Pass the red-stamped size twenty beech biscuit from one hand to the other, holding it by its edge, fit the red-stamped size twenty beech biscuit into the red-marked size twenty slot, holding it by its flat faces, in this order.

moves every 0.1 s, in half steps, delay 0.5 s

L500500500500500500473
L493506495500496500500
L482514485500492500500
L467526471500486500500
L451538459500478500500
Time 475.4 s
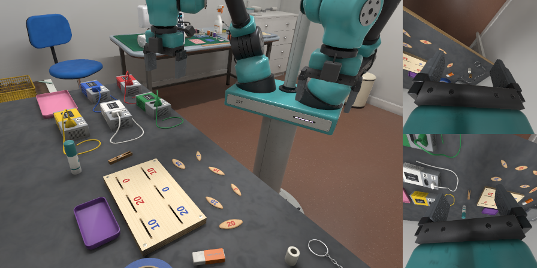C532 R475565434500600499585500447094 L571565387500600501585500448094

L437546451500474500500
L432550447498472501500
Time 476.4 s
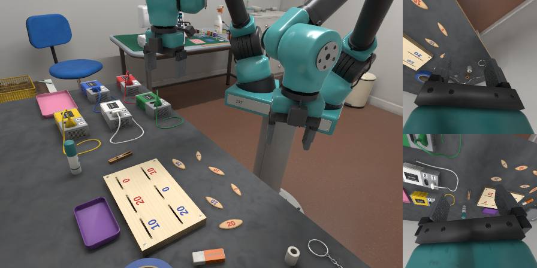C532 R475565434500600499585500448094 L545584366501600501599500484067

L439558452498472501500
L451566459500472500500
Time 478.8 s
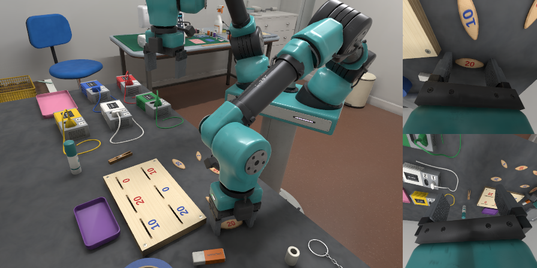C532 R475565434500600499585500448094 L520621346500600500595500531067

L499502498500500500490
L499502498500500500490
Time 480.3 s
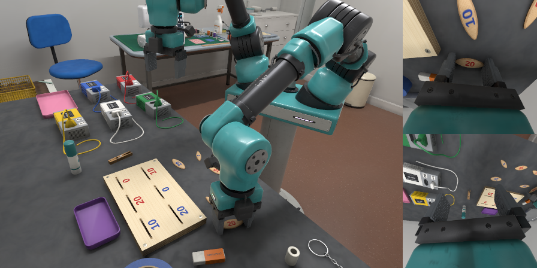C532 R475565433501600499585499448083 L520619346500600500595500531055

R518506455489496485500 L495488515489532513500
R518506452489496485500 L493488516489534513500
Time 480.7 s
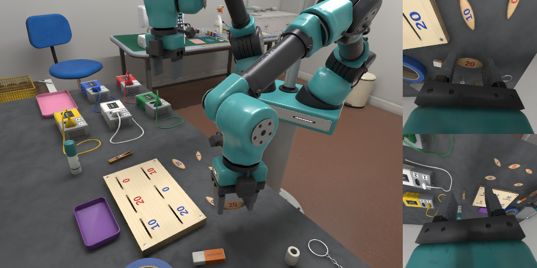C532 R477566427506600494586491449047 L519606348495600496598506518055

R519508454489496485500 L495488515490532511500
R519508454489496485500 L495488515490532511500
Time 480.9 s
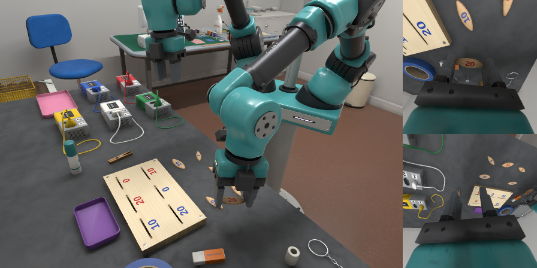C532 R479567423511599491586486451029 L519605350490599493599511505055

R518508455489496485500 L493488516489532513500
R518506455489496485500 L493488516489532513500
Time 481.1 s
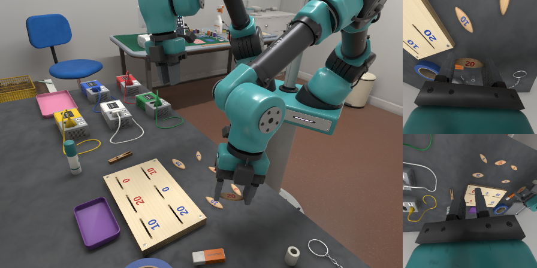C532 R481568417517598487586479453022 L518604351484598491598515492055

R518506455489496485500 L494486517491534512500
R517506453490496487500 L496488516491534512500
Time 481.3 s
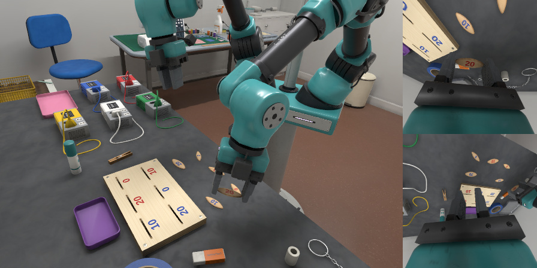C532 R483569412523596484585473455022 L517602353478597489596520479055

R517506453489496485500 L495488515488532512500
R519506454489496485500 L493488516488532512500
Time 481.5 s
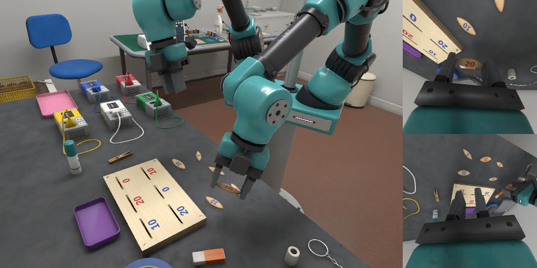C532 R485570407528594481584466458022 L517601354472595488592522466055

R518508455489496485500 L494488517491534512500
R518506452489496485500 L496486516491534512500
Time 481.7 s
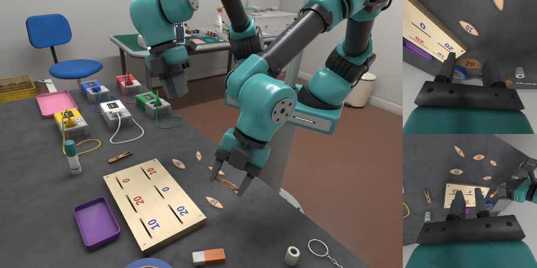C532 R487570402533592478583460460022 L516599356466593488585525454055

R518506455491496484500 L494488517491532512500
R518506455491496484500 L494488517489534513500
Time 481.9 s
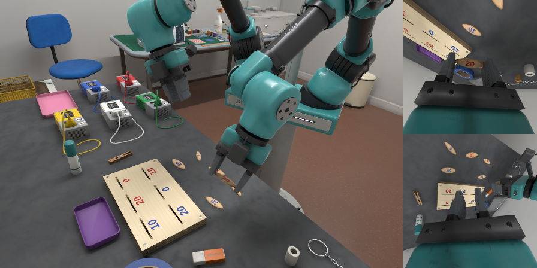C532 R489571397538589475581455463022 L516598358460591489577527443055

R518508455489498485500 L494488517488534512500
R520508456489498485500 L495486519490534511500
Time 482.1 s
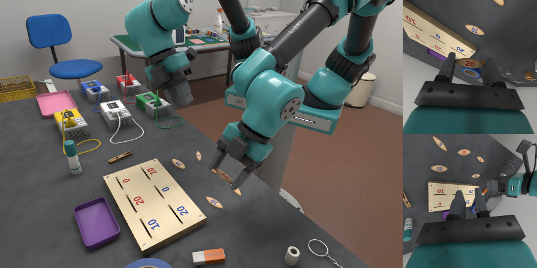C532 R491572392543586472579449467022 L515597360455589491569528433055

R521512457490496487500 L495486519491534512500
R524518465492496491500 L496488516489532513500
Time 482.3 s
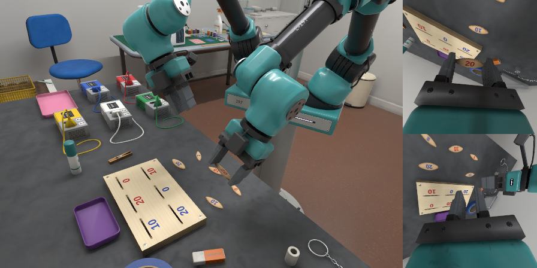C532 R493572387548582470577443470022 L514595362450586494558528424055

R525520476493498492500 L496488516489532513500
R524518486 L497486518490534511500
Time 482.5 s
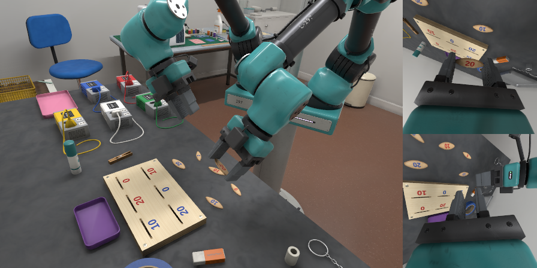C532 R495573382553578468574438473022 L514594363445583497547527416055

R520518495499500498500 L497486518490534511500
R516514500 L497488518489532513500
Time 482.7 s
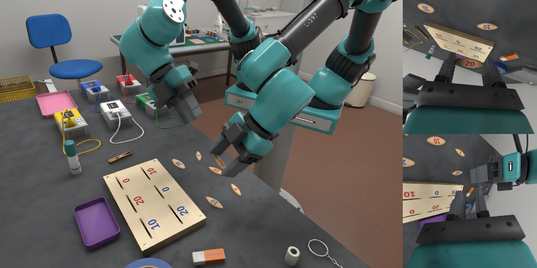C532 R497574377558574465571433476022 L513593366441581501534526410055

R512512500 L496490516491530512500
R507506500 L496490514493524509500
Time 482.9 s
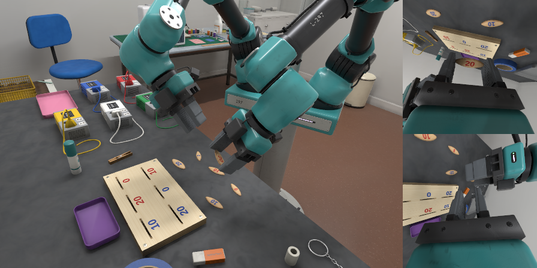C532 R500576373561571464569431479022 L512591368438578505522523405055

R504504500 L499494510494518506500
R504502500 L500498504498510504500
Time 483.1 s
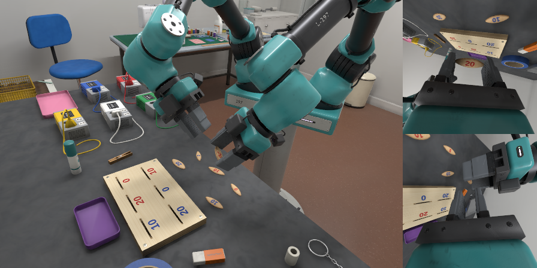C532 R502578372561570463568430480022 L512590370435576510509520402055

L500500500498504501500
L500500500
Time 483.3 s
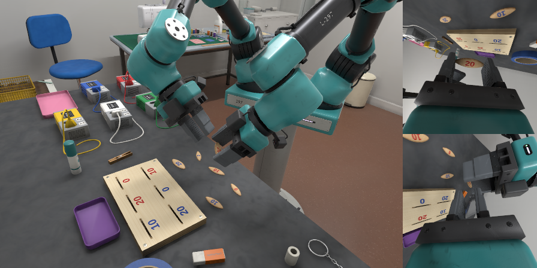C532 R504580372562570463568429480022 L512588372433573515496516401055

R500500500
hold
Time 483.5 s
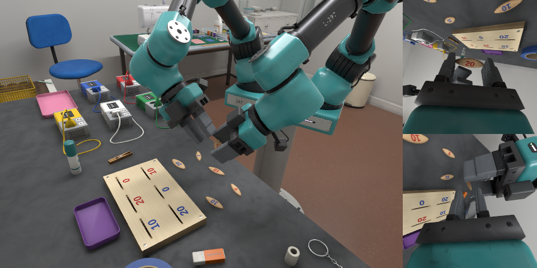C532 R504580372562570463568429480022 L511587373432571519487514402055

hold
R505506497496504500500
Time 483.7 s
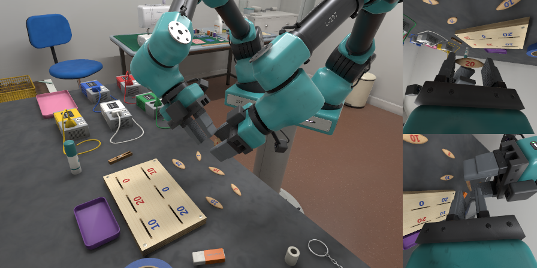C532 R505581372562570463568429480022 L511587373432571520484513402055

R510512494494508501500
R516516495
